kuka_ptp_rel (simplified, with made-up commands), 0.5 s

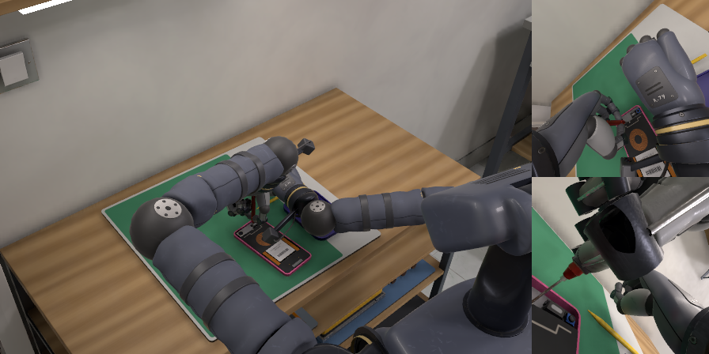R joints 69 13 -91 79 -19 -60 83, 717 36 835, 77 -5 -64, 62 31 72, 0, tips 35 65 102, 21 42 64, 5 40 64, -10 38 59, -22 38 55. L joints 101 24 -107 89 75 -83 89, 586 113 843, -23 0 -97, -89 -41 21, 0, tips 17 -36 107, 19 -57 108, 6 -45 63, -10 -43 56, -22 -42 51. Torso joints 559. Base. Camera -283 470 1796, 69 -31 -66, -39 -92 2

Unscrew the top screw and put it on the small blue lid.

L: PTP_REL {A1 -0.94, A2 -2.88, A3 0.93, A4 -3.66, A5 2.30, A6 -6.93, A7 14.16}
